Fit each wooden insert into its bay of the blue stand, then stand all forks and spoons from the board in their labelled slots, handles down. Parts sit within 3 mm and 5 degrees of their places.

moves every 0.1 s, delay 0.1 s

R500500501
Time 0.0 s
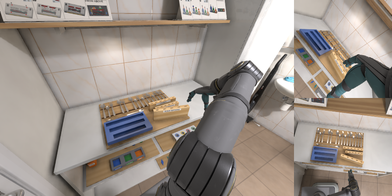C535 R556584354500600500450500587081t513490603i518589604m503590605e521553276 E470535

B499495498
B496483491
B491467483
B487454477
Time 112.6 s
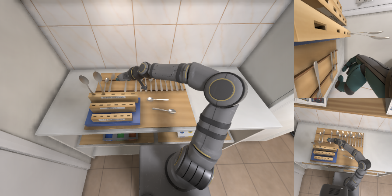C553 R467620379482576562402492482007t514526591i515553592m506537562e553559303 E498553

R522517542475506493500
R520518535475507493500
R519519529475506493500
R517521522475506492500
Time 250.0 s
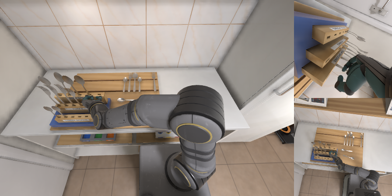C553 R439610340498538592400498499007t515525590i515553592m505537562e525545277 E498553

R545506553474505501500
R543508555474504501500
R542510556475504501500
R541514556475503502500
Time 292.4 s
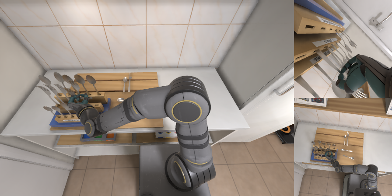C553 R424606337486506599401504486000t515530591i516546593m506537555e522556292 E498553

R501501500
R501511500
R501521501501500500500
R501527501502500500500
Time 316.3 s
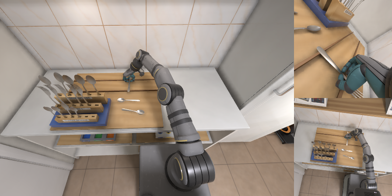C553 R471642394505600503400505497001t515529591i515549592m505536562e526590324 E498553

R501501499t500499499i500499499
Rt500502498i500498498m500500498
Rt501503498m500500497
Rt501504499i501497499
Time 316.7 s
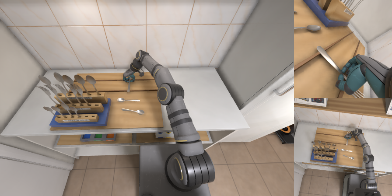C553 R471642394505600503400505497001t514528590i515547591m505536562e526590324 E498553

Rm500500497
Rm500500497
hold
Ri500497499m500500497
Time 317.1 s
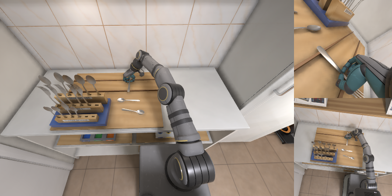C553 R472642394505600503400505497000t515529590i516547591m505537558e526589324 E498553

R500497500
R500493500
R498487500503499501500
R495481500506499502500
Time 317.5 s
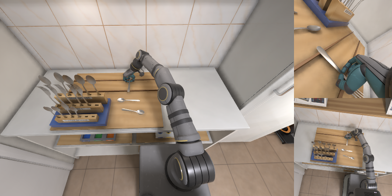C553 R471642394505600503400505497000t515530590i516547591m505537555e526589324 E498553

R487477498512498504500
R478474496518497505500
R473473492522497506500
R473472487524497507500
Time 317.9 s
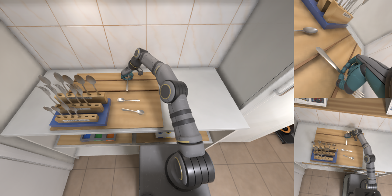C553 R468636394502599513400502496000t515530590i516547591m505537555e528582322 E498553

R476473482525497507500
R480474477526496507500
R484475473526496507500
R487477469526496506500
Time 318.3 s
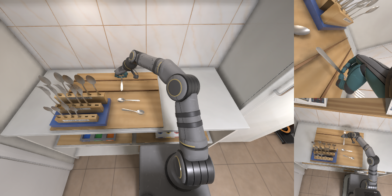C553 R460627390494592538400497492000t515530590i516547591m505537555e533568315 E498553

R490478466525496506500
R493479464525495506500
R495479461525495506500
R497479459525495506500
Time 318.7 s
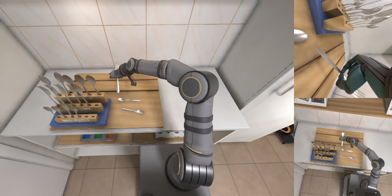C553 R455620381486578561401493486000t515530590i516547591m505537555e540558306 E498553

R499479456525494506500
R500479454525493506500
R500479452524493506500
R499478450524492507500e532502489
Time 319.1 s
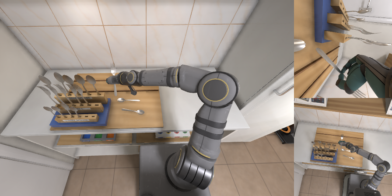C553 R454613369478558578403491479000t515530590i516547592m505537555e551555301 E498553

R498478449524491507500e528503491
R496477448524490507500e525504493
R494477448524490507500e518503495
R490477447524489507500e512503497
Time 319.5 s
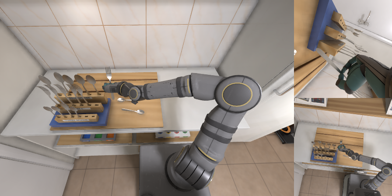C553 R453606354467535588406492468000t515530590i516547592m505537555e560555297 E498553

R485477449523488507500
R480477452522487507500
R474477458521486507500
R471480465520485507500
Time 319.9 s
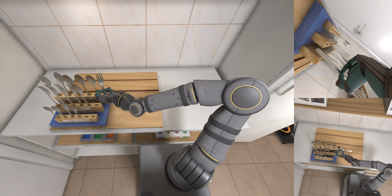C553 R449598338455510589411495455000t515530590i516547592m505537555e562556297 E498553

R473485475519486507500
R479492485518489507500
R487503494513493505500
R494511501
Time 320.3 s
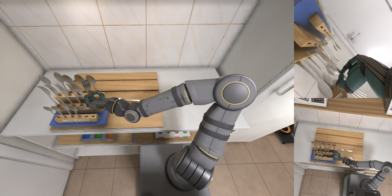C553 R440592329443489581418499442000t515530590i516547592m505537555e558557302 E498553

R498511503503498501500e495510514
R500508502i501496498m500501500e499507509
hold
hold
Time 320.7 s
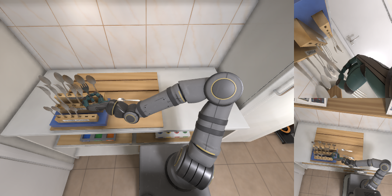C553 R438595329440482578420501440000t515530590i516547592m505537555e555560306 E498553

hold
hold
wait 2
R499499502497506499500
R497500504495512498500
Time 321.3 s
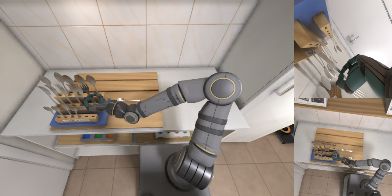C553 R438595329440482578420501440000t515530590i516547592m505537555e555561307 E498553

R496500504493517497500
R496501505492519496500
R496500505492520496500
R496500505492520496500e472483479
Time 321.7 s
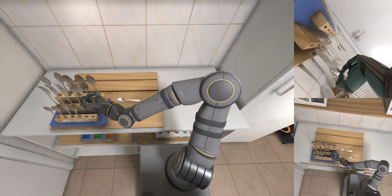C553 R437596330454490588412500453000t515530590i516546592m505537555e549555302 E498553

R496500505492521497500e472487481
R496501505492520497500
R496501506492521497500
R496501505492519496500
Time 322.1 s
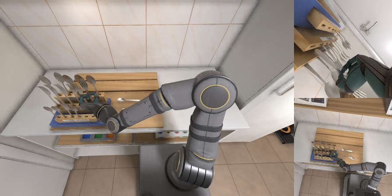C553 R436596332473499596404500473000t515530590i516546592m505537555e541551296 E498553

R497503504493514497500
R499505502
R500507501498504499500
R501508501
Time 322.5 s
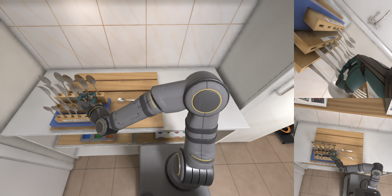C553 R434604337487506599401502487000t515530590i516546592m505537555e533556297 E498553

hold
hold
hold
hold
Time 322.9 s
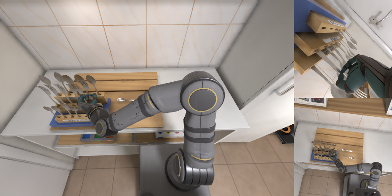C553 R434606337488506599401502488000t515530590i516546592m505537555e531557298 E498553

R501511501
R501521501501500501500
R501528501502500501500e486516522
R500527500503500500500e486517521
R501521499e489514517
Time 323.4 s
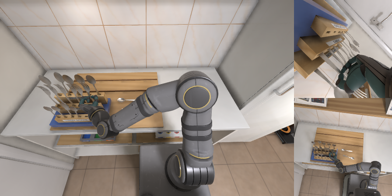C553 R434610338488505599401502488000t515530590i516546592m505537555e529559302 E498553

R501515499e492509511
R501508500499500500500
R501504501498500500500
hold
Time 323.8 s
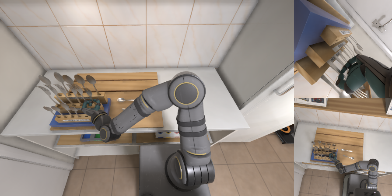C553 R436610333489503599401503489000t515530590i516546592m505537555e528556302 E498553

R501500500498500500500
hold
hold
hold
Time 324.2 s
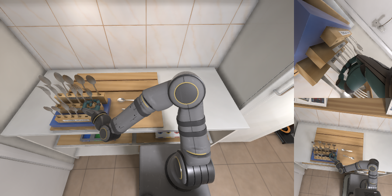C553 R436610333489505599401502489000t515530590i516546592m505537555e528556302 E498553

Rt500502500i500497498
Rt500501500i500499499
Rt500499500i500501500
Rt500498500
Rt500497500i500502500
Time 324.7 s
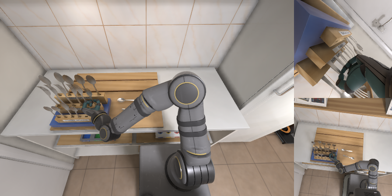C553 R436610333489506599401502489000t515530590i516547592m505537555e528556302 E498553

Rt500497500i500503500
Rt500497500i499506500m500499503
Rm500500505
Ri499503500m500500505
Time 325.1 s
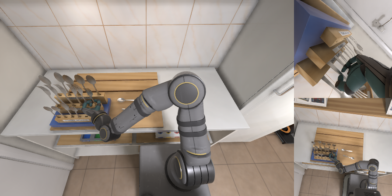C553 R436610333489505599401502489005t515526590i515551592m505537557e528556302 E498553

Rm500500504
hold
hold
R501500498m500500501
R501500494
